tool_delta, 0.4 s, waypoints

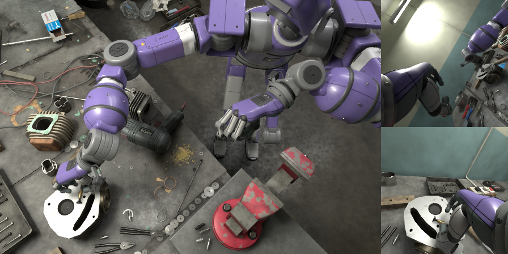R -310 908 231, 1 96 -28, -100 1 -2, 19, tips 17 23 107, 18 70 108, 7 44 69, -10 42 60. L 102 677 290, -36 71 -60, 81 56 17, 17, tips 17 -24 106, 17 -70 107, 6 -44 74, -10 -40 66. Camera 1030, 1 90 44, 100 -1 0

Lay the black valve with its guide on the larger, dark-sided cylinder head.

R481467443500499500506t499496501i499505499m500500505r500499505 L500500500500500500499t500499500i500500500m500500500r500500500
